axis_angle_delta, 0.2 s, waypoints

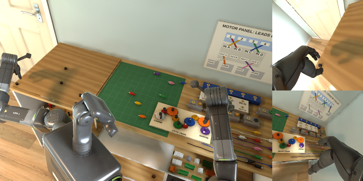R 563 -215 324, 0 0 -100, 100 0 0, 96, tips 15 -12 123, 21 106 124, 4 106 125, -13 107 122, -28 104 102. L 73 839 90, 1 -1 -100, -8 -100 1, 36, tips 15 -21 124, 23 -73 125, 6 -72 125, -10 -40 66, -21 -39 60. Base. Camera -91 -409 1058, 48 50 -72, 75 -66 4

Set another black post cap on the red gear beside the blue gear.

right position: 0.0 0.0 0.1
left position: -2.6 1.7 -2.3; rotation: 0.57 0.58 0.59 0.4; gripper: 3.7; thumb: 0.0 0.0 0.0; index: 0.0 0.0 0.0; middle: 0.0 0.0 0.0; ring: 0.0 0.0 0.0; little: 0.0 0.0 0.0
base: 0.0 0.0 0.0
